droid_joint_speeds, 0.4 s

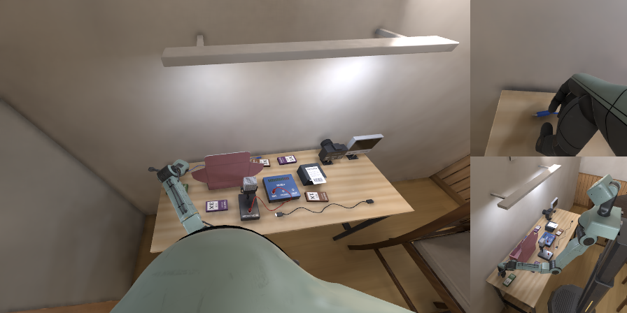R joints -24 20 81 -22 -67 63, 701 229 37, 15 26 -95, 87 -50 0, 12, tips 22 33 128, 24 76 129, 8 52 89, -14 48 79. Torso joints 676. Base. Camera 105 -14 852, 63 -12 -77, -19 -98 0

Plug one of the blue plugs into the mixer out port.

[0.17, 0.05, -0.06, 0.23, 0.09, -0.45, 0.88, 0.000, 0.000, 0.000, 0.000, 0.000, 0.000, 0.000, 0.000, 0.000, 0.000, 0.000, 0.000, 0.000, 0.000, 0.000, 0.000]
